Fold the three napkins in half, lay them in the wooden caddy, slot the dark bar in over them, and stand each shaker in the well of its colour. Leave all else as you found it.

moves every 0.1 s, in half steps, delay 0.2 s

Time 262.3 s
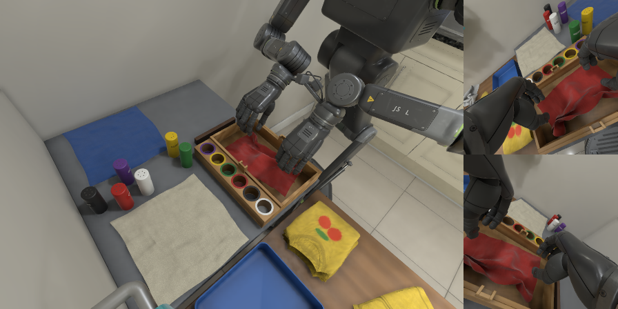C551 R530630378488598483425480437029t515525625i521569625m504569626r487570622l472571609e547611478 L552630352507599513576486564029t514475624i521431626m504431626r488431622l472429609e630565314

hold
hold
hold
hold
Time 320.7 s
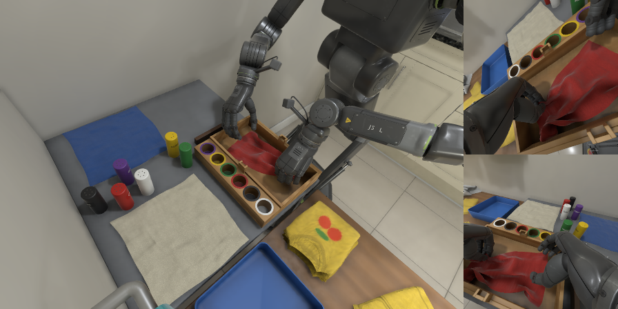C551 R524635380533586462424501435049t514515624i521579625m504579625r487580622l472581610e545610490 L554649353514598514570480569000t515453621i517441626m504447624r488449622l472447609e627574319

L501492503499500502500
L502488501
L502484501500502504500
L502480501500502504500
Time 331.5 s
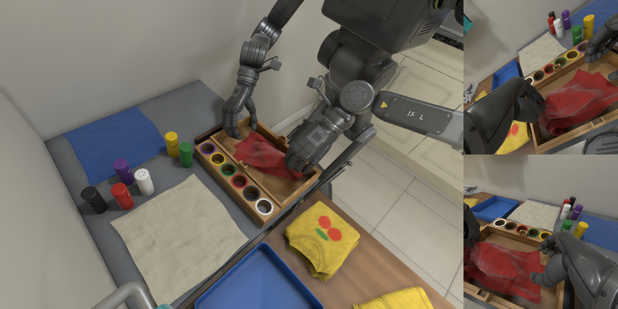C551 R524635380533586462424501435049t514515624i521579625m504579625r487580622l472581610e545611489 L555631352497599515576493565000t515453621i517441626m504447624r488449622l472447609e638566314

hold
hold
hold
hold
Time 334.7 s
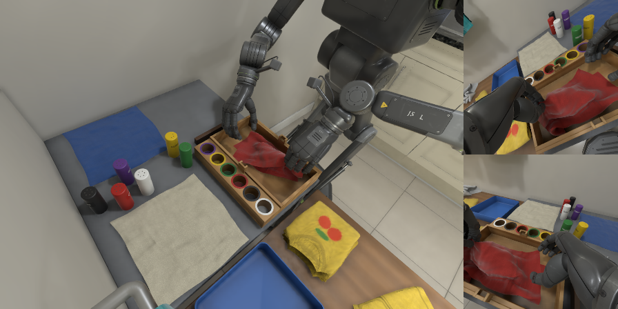C551 R524635380533586462424501435049t514515624i521579625m504579625r487580622l472581610e545611489 L555631352497599515576493565000t515453621i517441626m504447624r488449622l472447609e638566314

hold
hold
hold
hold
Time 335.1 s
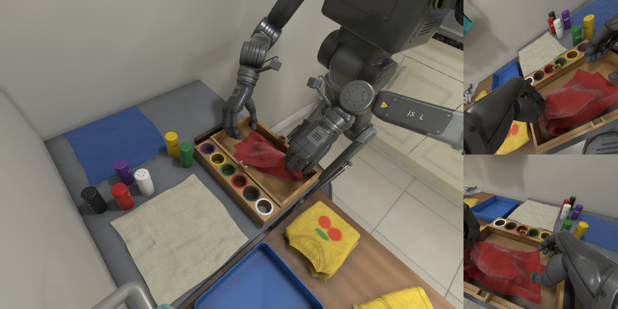C551 R524635380533586462424501435049t514515624i521579625m504579625r487580622l472581610e545611489 L555631352497599515576493565000t515453621i517441626m504447624r488449622l472447609e638566314

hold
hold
R503500499502498501500l500501500 L502496501502500501500
R506500494t501499500i500501500m500501500 L503494502503500502500
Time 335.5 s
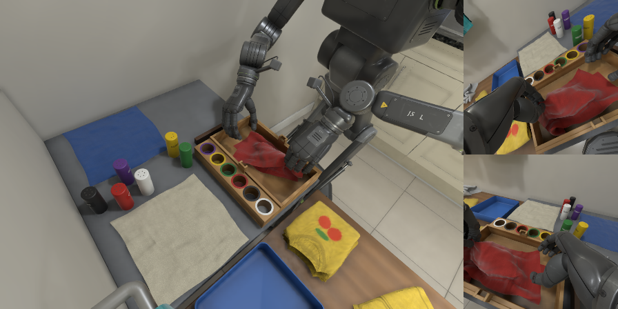C551 R524635380533586462424501435049t514515624i521579625m504579625r487580622l472581610e545611489 L555631352497599515576493565000t515453621i517441626m504447624r488449622l472447609e638566314

R509500489503496502500 L503492502502500504500
R510502488504494505500t500498500i500501500r500501500l500501500 L505492503504500505500
R512504484504492505500t500499500i500501500 L505490503504500505500
R515504484504490505500t500499500i500501500m500501500r500502500l500501500 L505490503505500503500
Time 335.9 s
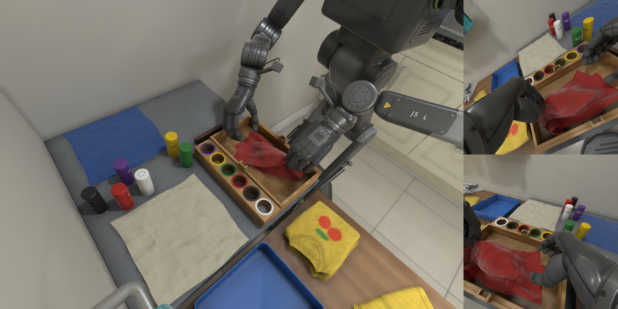C551 R525635378533588464425501433051t515514624i521580625m504580625r487580622l472582610e545610488 L556631352495599516576493565000t515453621i517441626m504446624r488449622l472447609e639565314

R515504481506490506500t500499500i500501500 L505488503507500504500
R516504479506490506500i500502500m500502500l501501500 L507488504507500504500
R518504479506490506500t500499500m500501500 L508488505506500506500
R517504480506490506500t500498500m500501500r500501500l500501500 L507488504506498506500
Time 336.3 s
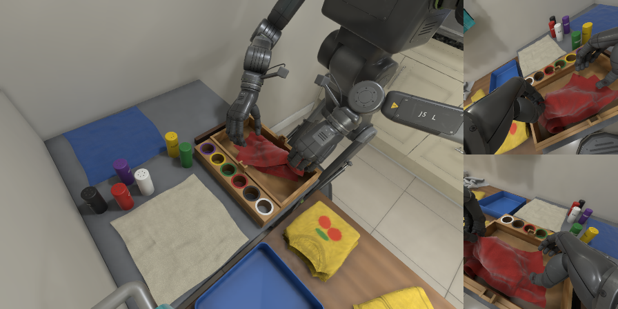C551 R528636375531590470430500429053t515513624i521581625m504581625r487582622l472584610e544610484 L557629352492598521576493565000t515453621i517441626m504446624r488449622l472447609e642564313

R516504482506490506500 L507488504506498506500
R514504483504492505500i500501500m500501500r500501500l500501500e492492479 L507488504507500504500
R512504484504492505500 L507490504507500504500
R512502484502492504500m500501500r500501500l500501500 L505492503504500505500
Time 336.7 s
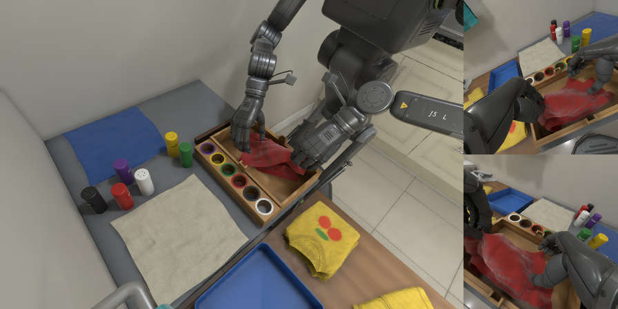C551 R531638371530592476435501424056t515511624i521582625m504582625r487583622l472585610e543609479 L558627353488596524576493565000t515453621i517441626m504446624r488449622l472447609e646562313

R511502490502494504500 L502492504502500504500
R507500493502496504500 L502492504
L502494501502500501500
hold
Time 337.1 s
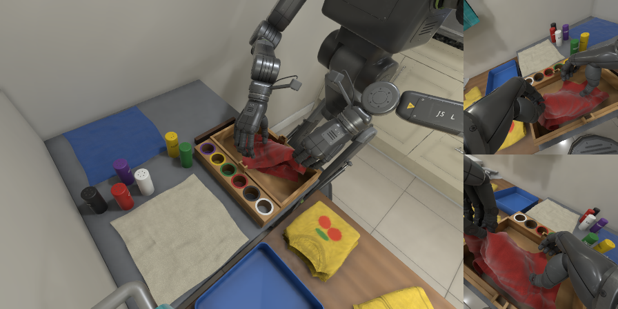C551 R533639368528594479439501421057t515511624i521583625m504583625r487584622l472586610e542608475 L559625353486595527576493565000t515453621i517441626m504446624r488449622l472447609e649561313

R502498501
hold
hold
hold
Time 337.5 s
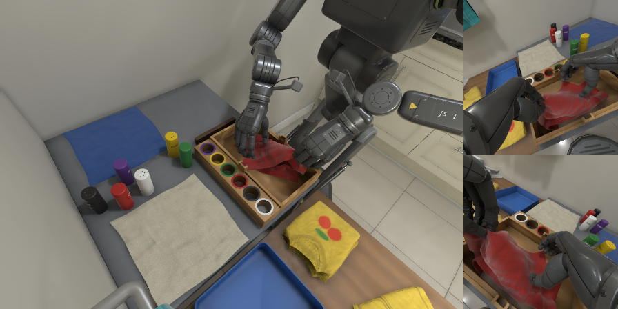C551 R534639367527594480439501421057t515511624i521583625m504583625r487584622l472586610e542608474 L559625353485595528576493564000t515453621i517441626m504446624r488449622l472447609e649560313

hold
hold
hold
hold
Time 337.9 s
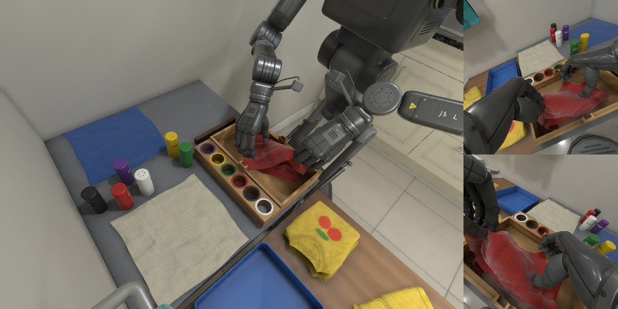C551 R534639367527594480439501421057t515511624i521583625m504583625r487584622l472586610e542608474 L559625353485595528576493564000t515453621i517441626m504446624r488449622l472447609e649560313

hold
hold
hold
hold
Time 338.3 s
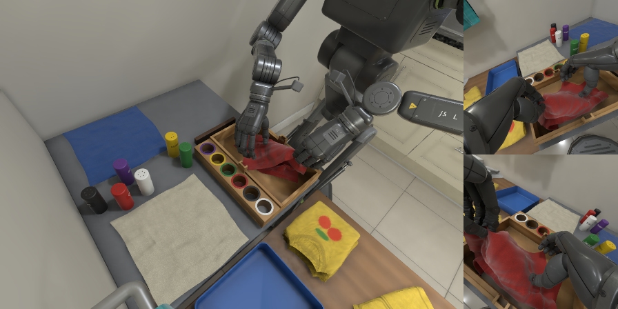C551 R534639367527594480439501421057t515511624i521583625m504583625r487584622l472586610e542608474 L559625353485595528576493564000t515453621i517441626m504446624r488449622l472447609e649560313

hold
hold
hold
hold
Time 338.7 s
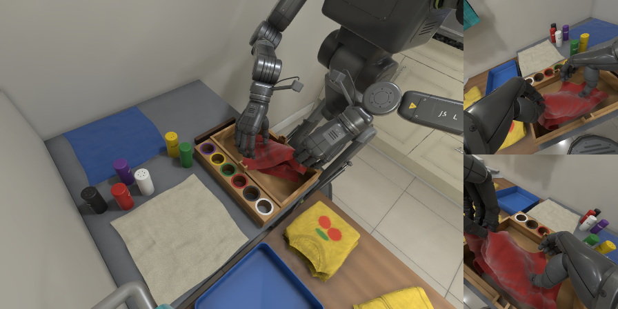C551 R534639367527594480439501421057t515511624i521583625m504583625r487584622l472586610e542608474 L559625353485595528576493564000t515453621i517441626m504446624r488449622l472447609e649560313

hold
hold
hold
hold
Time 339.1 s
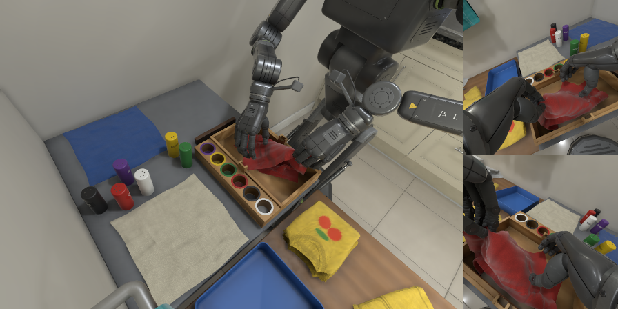C551 R534639367527594480439501421057t515511624i521583625m504583625r487584622l472586610e542608474 L559625353485595528576493564000t515453621i517441626m504446624r488449622l472447609e649560313

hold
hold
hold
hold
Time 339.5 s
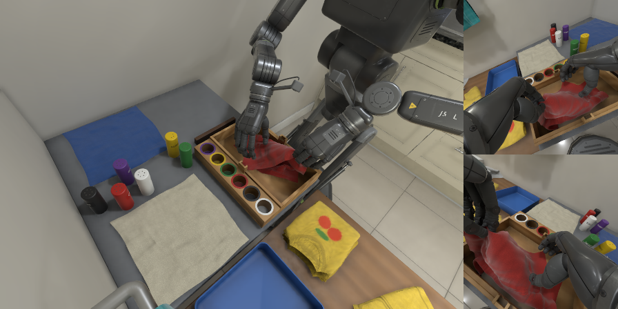C551 R534639367527594480439501421057t515511624i521583625m504583625r487584622l472586610e542608474 L559625353485595528576493564000t515453621i517441626m504446624r488449622l472447609e649560313

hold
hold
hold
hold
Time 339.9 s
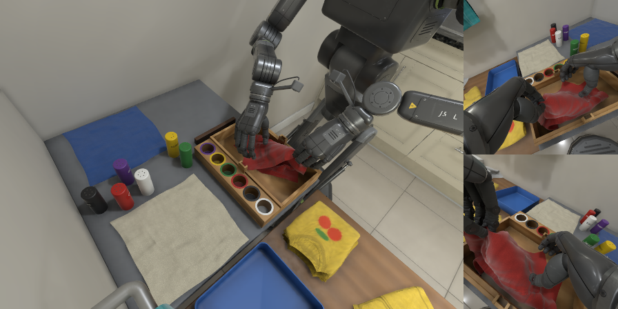C551 R534639367527594480439501421057t515511624i521583625m504583625r487584622l472586610e542608474 L559625353485595528576493564000t515453621i517441626m504446624r488449622l472447609e649560313

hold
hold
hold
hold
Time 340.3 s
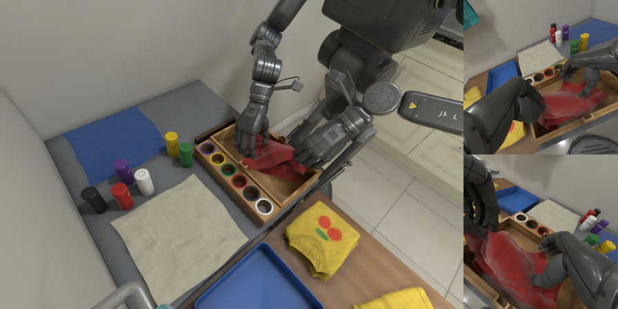C551 R534639367527594480439501421057t515511624i521583625m504583625r487584622l472586610e542608474 L559625353485595528576493564000t515453621i517441626m504446624r488449622l472447609e649560313

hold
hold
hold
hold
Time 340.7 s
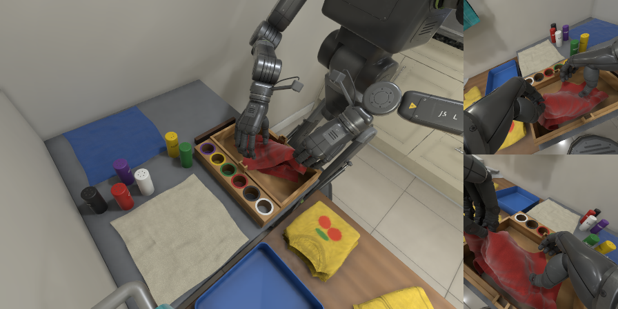C551 R534639367527594480439501421057t515511624i521583625m504583625r487584622l472586610e542608474 L559625353485595528576493564000t515453621i517441626m504446624r488449622l472447609e649560313

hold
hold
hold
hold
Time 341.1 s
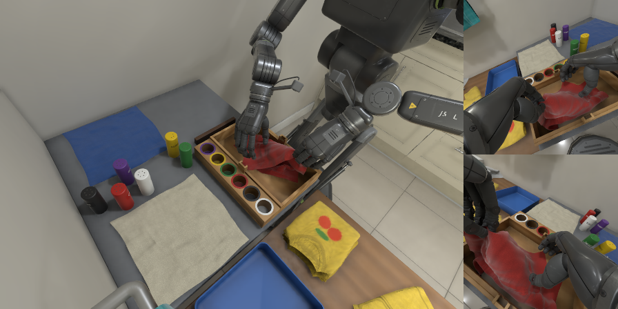C551 R534639367527594480439501421057t515511624i521583625m504583625r487584622l472586610e542608474 L559625353485595528576493564000t515453621i517441626m504446624r488449622l472447609e649560313

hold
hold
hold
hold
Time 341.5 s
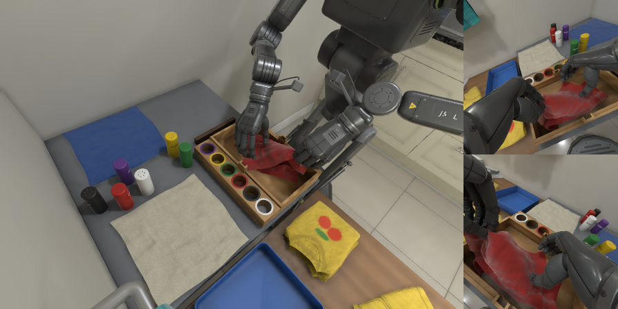C551 R534639367527594480439501421057t515511624i521583625m504583625r487584622l472586610e542608474 L559625353485595528576493564000t515453621i517441626m504446624r488449622l472447609e649560313

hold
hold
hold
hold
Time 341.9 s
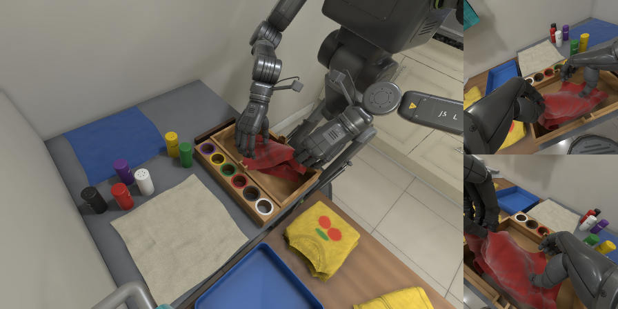C551 R534639367527594480439501421057t515511624i521583625m504583625r487584622l472586610e542608474 L559625353485595528576493564000t515453621i517441626m504446624r488449622l472447609e649560313

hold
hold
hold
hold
